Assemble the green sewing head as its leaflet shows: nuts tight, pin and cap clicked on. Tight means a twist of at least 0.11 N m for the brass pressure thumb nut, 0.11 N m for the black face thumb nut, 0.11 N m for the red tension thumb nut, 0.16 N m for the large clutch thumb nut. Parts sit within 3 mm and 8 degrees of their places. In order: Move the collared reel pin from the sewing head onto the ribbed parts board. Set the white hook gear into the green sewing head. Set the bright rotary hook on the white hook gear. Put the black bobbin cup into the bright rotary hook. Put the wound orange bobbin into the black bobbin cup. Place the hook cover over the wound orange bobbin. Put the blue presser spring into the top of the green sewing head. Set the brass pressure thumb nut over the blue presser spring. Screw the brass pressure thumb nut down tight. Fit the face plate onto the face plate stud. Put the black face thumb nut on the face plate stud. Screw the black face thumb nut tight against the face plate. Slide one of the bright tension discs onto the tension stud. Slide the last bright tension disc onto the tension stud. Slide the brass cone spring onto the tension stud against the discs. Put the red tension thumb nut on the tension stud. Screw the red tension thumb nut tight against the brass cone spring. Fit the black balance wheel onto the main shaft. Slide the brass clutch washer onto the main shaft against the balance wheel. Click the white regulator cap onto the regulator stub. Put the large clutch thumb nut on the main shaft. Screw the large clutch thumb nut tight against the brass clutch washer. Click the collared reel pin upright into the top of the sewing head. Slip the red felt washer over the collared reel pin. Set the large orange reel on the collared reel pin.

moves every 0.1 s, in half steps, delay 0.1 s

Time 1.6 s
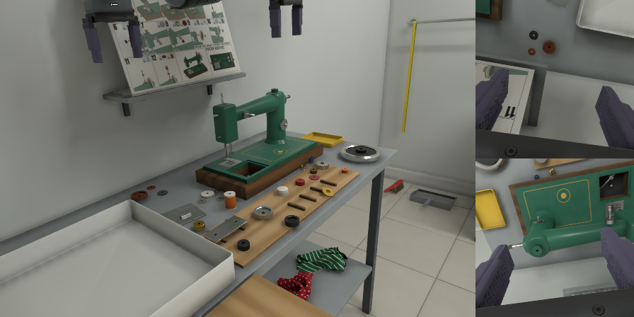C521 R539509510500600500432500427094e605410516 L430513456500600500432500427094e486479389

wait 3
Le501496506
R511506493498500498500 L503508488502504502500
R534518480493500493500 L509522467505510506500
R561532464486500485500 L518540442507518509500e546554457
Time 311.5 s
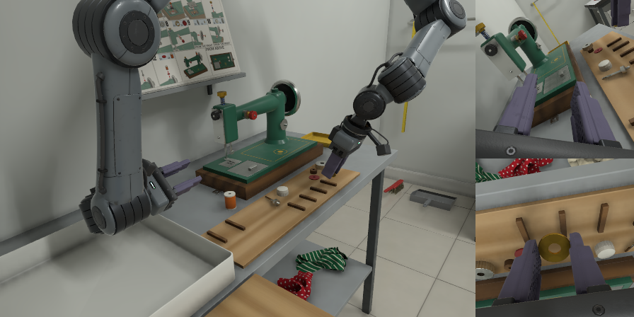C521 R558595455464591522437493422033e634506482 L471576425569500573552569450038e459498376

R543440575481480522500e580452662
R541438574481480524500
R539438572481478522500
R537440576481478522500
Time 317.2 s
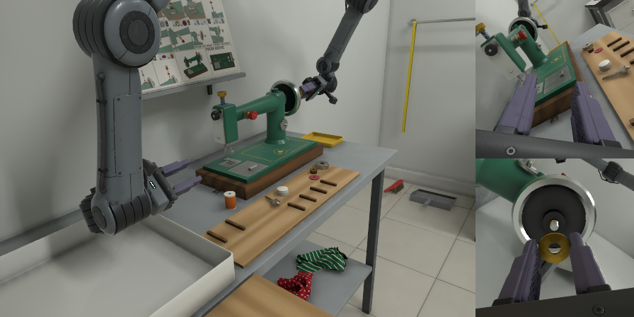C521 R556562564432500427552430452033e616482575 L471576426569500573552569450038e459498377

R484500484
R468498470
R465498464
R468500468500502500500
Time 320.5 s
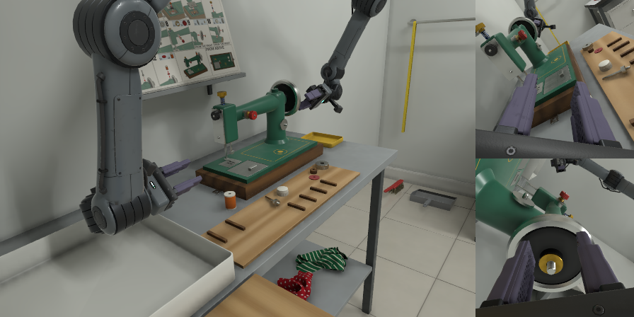C521 R561571547432500427552430452046e622488568 L471576426569500573552569450038e459498377

R547536454
R527520475
hold
hold
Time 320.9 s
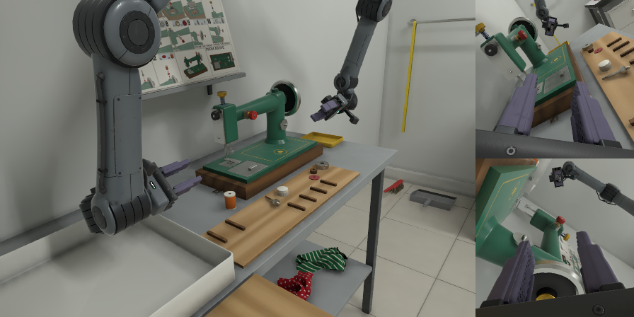C521 R569577539431500427552430452046e623491565 L471576425569500573552569450038e459498377

R500500500
hold
hold
R500500500
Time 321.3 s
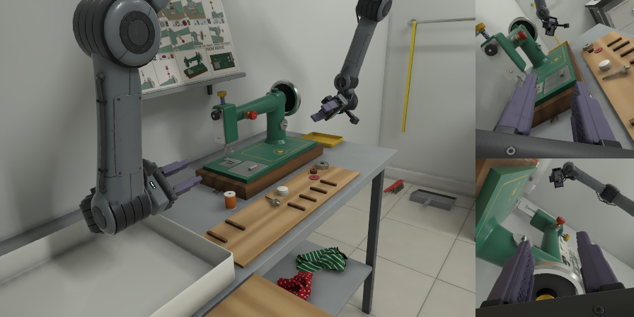C521 R569577539432500427552430451046e623491565 L471576426569500573552569450038e459498377

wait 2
B497502500
B490508500
R502502496 B480515500
B470522501
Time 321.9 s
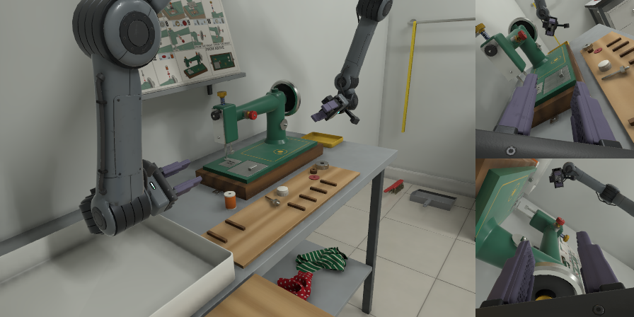C521 R570577538432500427552430451046e623491563 L471576424569500573552569450038e459498374

B461528501
B455532501
B451534501
B450535501
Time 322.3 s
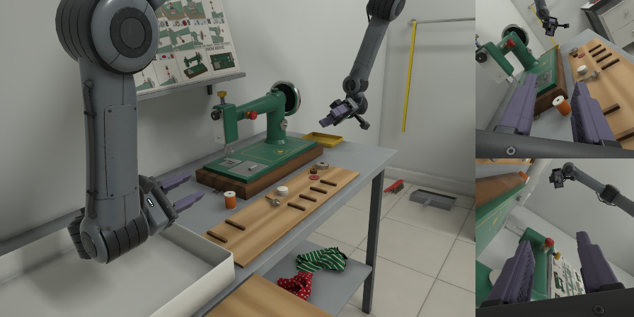C521 R574577514432500427552430452046e627491537 L475576400569500573553569450038e465498348

B452535501
B456532501
B462527501
B470522501
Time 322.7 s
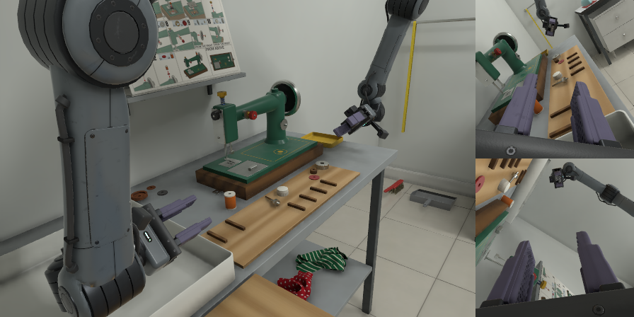C521 R578577491432500427552429452046e631491518 L480576377568500573553569450038e468498328

B479515501
B490507500
hold
hold
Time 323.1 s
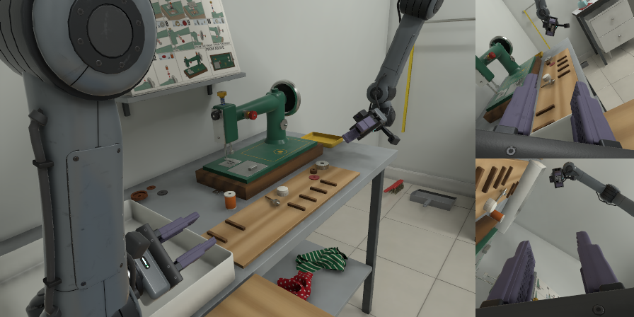C521 R580577478432500427552429452046e633491506 L482576364568500573553569450038e471498316

hold
hold
hold
hold
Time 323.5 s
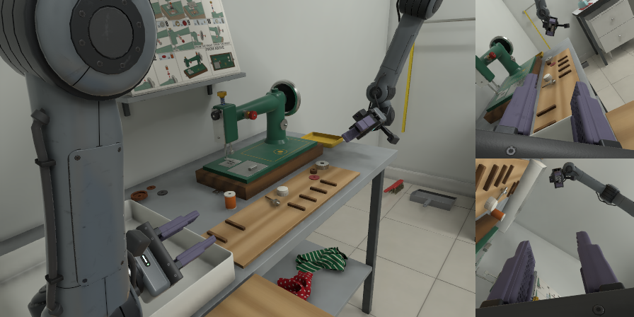C521 R580577480432500427552430452046e633491506 L482576366568500573553569451038e471498316

R498500498
R483502490505504491500
R466504482510510481500
R455504479513514476500
